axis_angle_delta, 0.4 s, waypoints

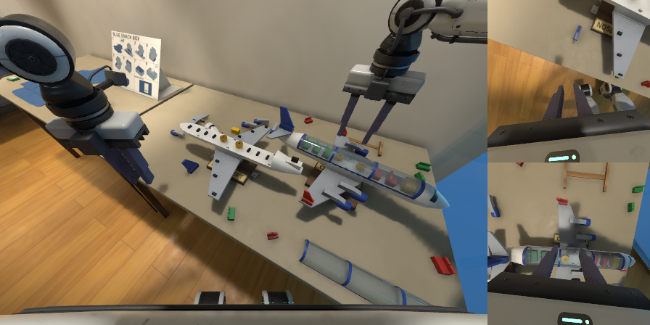R 511 -312 181, -2 -8 -100, -62 -78 8, 53. L 378 245 159, 0 -1 -100, -2 -100 1, 25. Base. Head 0 49. Camera 148 0 476, 66 0 -75, 0 -100 0

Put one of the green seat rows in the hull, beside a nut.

right position: -0.7 -10.8 -3.3; rotation: -0.10 -0.06 -0.99 24.2
left position: 0.0 0.0 0.0; rotation: 0.77 -0.47 -0.43 0.1
base: 0.0 0.0 0.0
head: -0.1 0.0
